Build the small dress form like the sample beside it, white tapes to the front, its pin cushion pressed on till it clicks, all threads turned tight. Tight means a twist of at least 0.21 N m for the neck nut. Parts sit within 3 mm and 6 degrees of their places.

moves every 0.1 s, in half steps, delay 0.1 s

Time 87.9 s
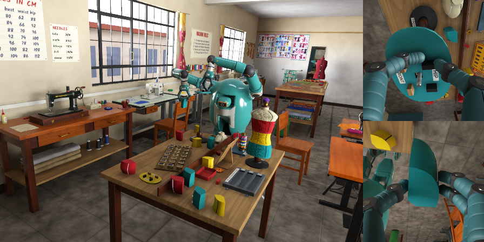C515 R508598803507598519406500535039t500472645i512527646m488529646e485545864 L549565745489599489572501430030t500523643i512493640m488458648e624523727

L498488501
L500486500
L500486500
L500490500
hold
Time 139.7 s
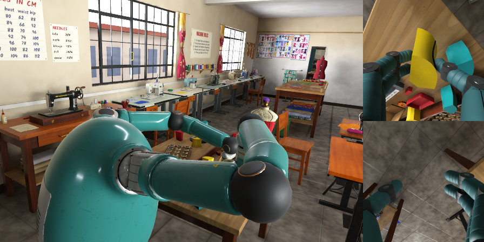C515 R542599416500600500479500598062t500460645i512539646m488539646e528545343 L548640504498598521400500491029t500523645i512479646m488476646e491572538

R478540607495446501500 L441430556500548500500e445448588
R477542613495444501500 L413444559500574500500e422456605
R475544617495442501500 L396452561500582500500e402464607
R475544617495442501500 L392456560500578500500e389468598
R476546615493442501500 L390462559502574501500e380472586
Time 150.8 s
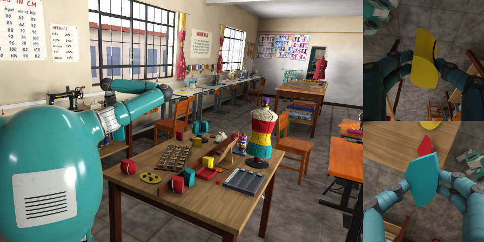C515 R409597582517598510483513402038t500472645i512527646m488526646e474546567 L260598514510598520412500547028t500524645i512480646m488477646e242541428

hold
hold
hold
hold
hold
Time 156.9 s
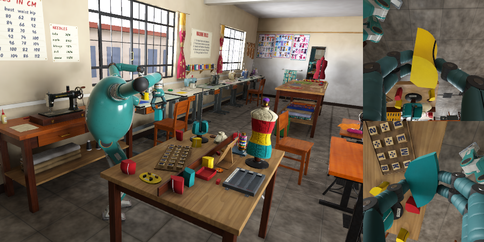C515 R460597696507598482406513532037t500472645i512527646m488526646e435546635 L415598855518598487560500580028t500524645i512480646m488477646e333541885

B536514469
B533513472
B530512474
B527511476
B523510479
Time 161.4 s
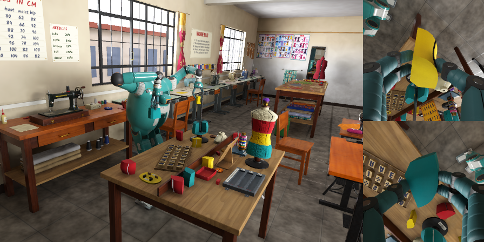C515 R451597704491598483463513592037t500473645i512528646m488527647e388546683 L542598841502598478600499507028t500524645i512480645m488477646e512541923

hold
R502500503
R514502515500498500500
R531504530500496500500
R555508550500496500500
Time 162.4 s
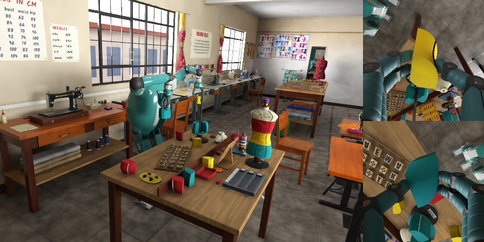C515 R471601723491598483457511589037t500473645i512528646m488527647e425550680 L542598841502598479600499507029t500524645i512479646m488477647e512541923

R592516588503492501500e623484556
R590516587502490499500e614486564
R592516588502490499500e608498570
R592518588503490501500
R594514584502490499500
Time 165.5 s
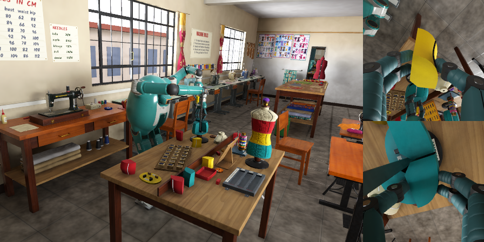C515 R542628752494599487433506574037t500473645i512528646m488527647e482564720 L542598841502598478600499507029t500524645i512479646m488477647e512541923

hold
R500500500t500507498i500493498m500494498
Rt500499500i500499500m500499500
Rt500499500i500502500m500502500
Rt500498500i500503500m500503500
Rt500497500i500504500m500504500
Rt500496500m500505500
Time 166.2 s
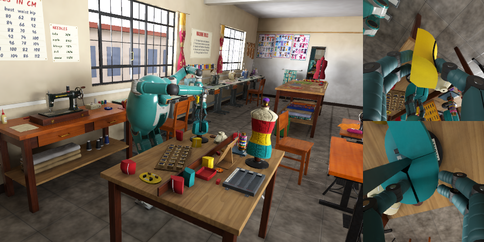C515 R542628752494599487433506574042t500471645i512530646m488529647e482564720 L542598841502598478600499507029t500524645i512479646m488477647e512541923

Rt500496500
hold
Ri500501500
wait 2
R503480505
R506462513t500495500i500505500m500504500
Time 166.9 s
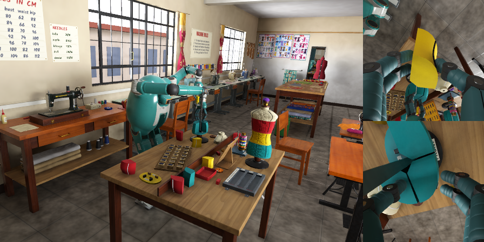C515 R542628752494599487433506574050t500466645i512533646m488533647e482564720 L542598841502598478600499507029t500524645i512479646m488477647e512541923

R500460536502506499500t500493500i500507500m500507500
R489470563502516499500e510478527
R471478586503526498500e511480528
R450484588503534498500e504486514
R420480543505544497500e482486466
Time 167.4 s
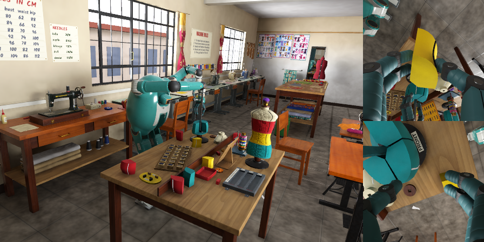C515 R538619768494599489444506583062t500460645i512539646m488539647e484559725 L542598841502598478600499507029t500524645i512479646m488477647e512541923

R400476482505548497500e455482417
R394474438506546498500e434482395
R400478420506540498500e419486395 Li500510496
R405478414503536498500e408486400
R407478413502534499500e400484410
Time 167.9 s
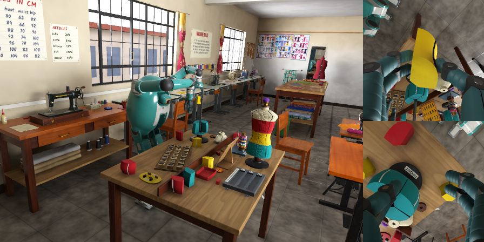C515 R512613759495600495481504598063t500460645i512539646m488539647e471554706 L542598841502598478600499507028t500524645i512479646m488477647e512541923

R407478413503534501500
R406476411502534499500
R406478411502532499500
R407478413502532499500
R407478413501532497500
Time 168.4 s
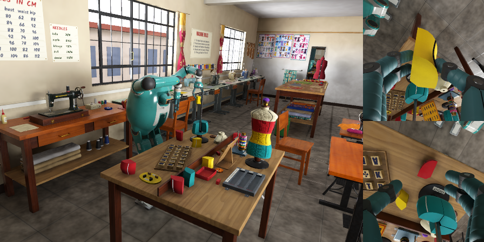C515 R487607735496600499512502599063t500460645i512539646m488539647e441550685 L542598841502598478600500507028t500524645i512480645m488477647e512541923

R407478413501534497500e345478480
R408478415501534497500e343476498
R409478416501532497500
R411480420499530498500
R422482429500526500500
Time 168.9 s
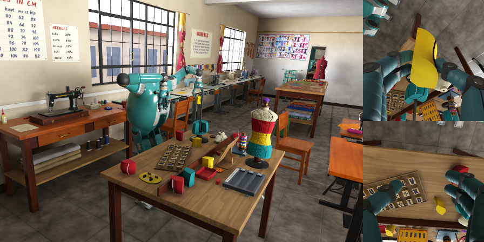C515 R462601712499600500542500591063t500460645i512539646m488539647e399546681 L542598841502598478600499507028t500524645i512480645m488477647e512541923

R443486446500520500500
R461490463500514500500
R481496482500508500500
R494498494
hold
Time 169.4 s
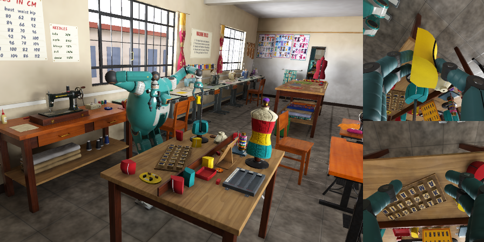C515 R451598702500600501554499584063t500460645i512539646m488539647e377543688 L542598841502598478600500507028t500524645i512480645m488477647e512541923

hold
B500499501
B500497502
B500494504
B500490505
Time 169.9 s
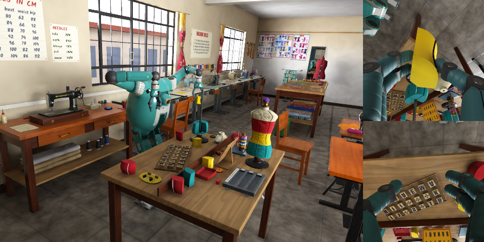C515 R451598701500600501554500584063t500460645i512539646m488539647e377543687 L541598841502598478600500507028t500524645i512480645m488477647e511541922

B500487507
B500484510
B501481512
B501478513
B500476515
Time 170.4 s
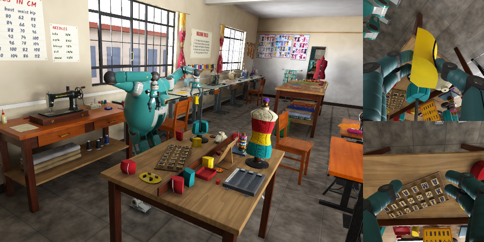C515 R450598695500600500551500586063t500460645i512539646m488539647e377543679 L536598838503598478599499511028t500524645i512480645m488477647e504541918

B500474516
B501471518
B501468519
B501467520
B501465521
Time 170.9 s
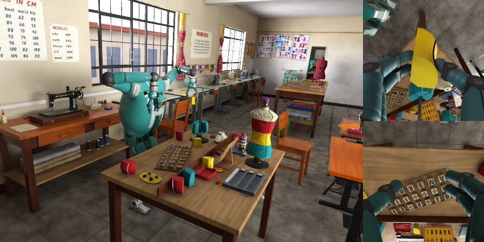C515 R450598683500600501545500589063t500460645i512539646m488539647e378543663 L526598831504598479599500517028t500524645i512480645m488477647e489541910

B501464522
B501463523
B501462523
B501461524
B502461524
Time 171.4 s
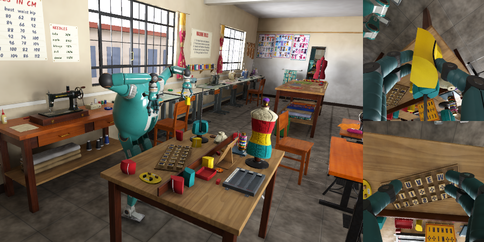C515 R451598667500600500537500593063t500460645i512539646m488539647e381543642 L514598821506598479597500526028t500524645i512480645m488477647e470541897

B502461524
B501461524
B501461523
B501462523
B501463522
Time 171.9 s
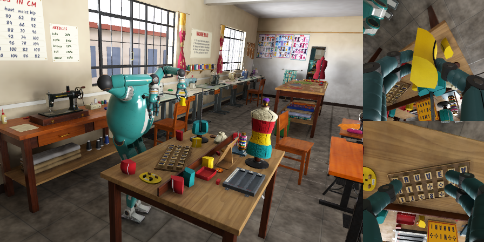C515 R453598650500600501529500596063t500460645i512539646m488539647e386543619 L502598810508598480594499534028t500524645i512480645m488477647e452541881

B501465522
Li500509498 B501466521
B501468520
B501470518
B501472517
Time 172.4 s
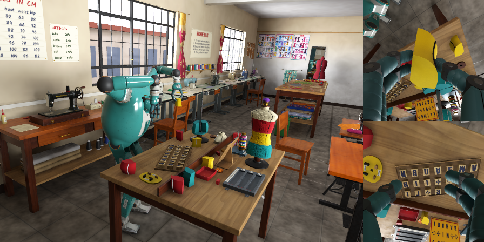C515 R456598636500600501521500598063t500460645i512539646m488539647e392543599 L492598799510598480591499542028t500524645i512479646m488477647e436541866

B500474515
B500477514
B500480512
B501483511
B501486509
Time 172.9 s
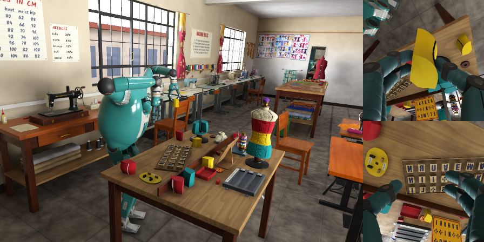C515 R459598627500600501516499599063t500460645i512539646m488539647e397543586 L486598791511598481589499546028t500524645i512479646m488477647e426541854

B500489507
B500492505
B500495503
hold
hold
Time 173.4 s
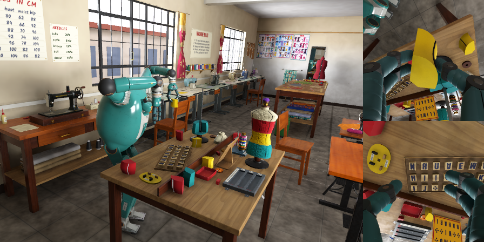C515 R460598623500600501514499599063t500460645i512539646m488539647e399543580 L484598788511598481588499548028t500524645i512479646m488477647e423541850

hold
R500500500
hold
hold
hold
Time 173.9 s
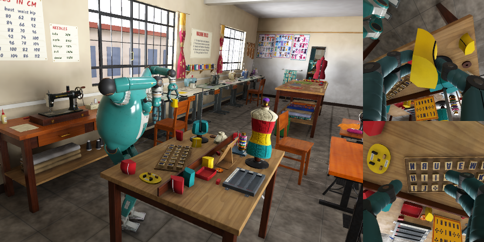C515 R460598623500600501514500599063t500460645i512539646m488539647e399543580 L484598788511598481588499548028t500524645i512479646m488477647e423541850

R512510486500506500500
R526520472500512498500
R544534453500518498500
R557544437499524496500
R566550426497528494500
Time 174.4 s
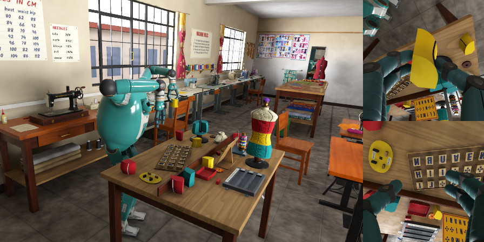C515 R467604616500600500524499597063t500460645i512539646m488539647e401544580 L484598788511598481588499548028t500524645i512479646m488477647e423541850

R569554421497530494500
R573556418497532496500
R575556418497532494500
R575558418497532494500
R573558418497532494500
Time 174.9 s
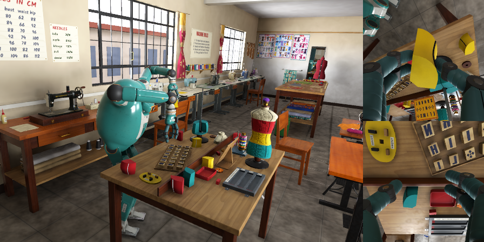C515 R487619594504600498551500586063t500460645i512539646m488539647e411550579 L484598788511598481588499548028t500524645i512479646m488477647e423541850

R573556420495532495500e562532507
R575554420495532495500e569532512
R572552425495530495500
R561546436495526497500
R545534451495520497500
